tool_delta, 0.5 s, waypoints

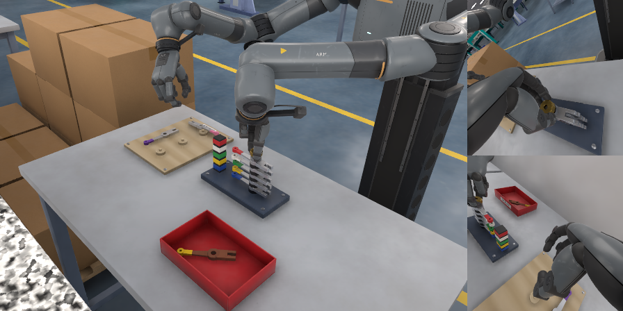R -131 459 963, 32 94 -6, -37 7 -93, 22, tips 17 20 107, 26 73 109, 6 44 75, -13 40 67. L 61 486 769, -1 100 0, -2 0 -100, 21, tips 18 -28 123, 25 -67 125, 6 -64 125, -14 -43 57. Base. Camera 619, 1 55 84, 100 -2 0

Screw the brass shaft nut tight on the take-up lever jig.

R501500500500500500501t500500500i500500500m500500500r500500500 L500501501499501513485t499486496i500507498m500508497r500500500 B500500500
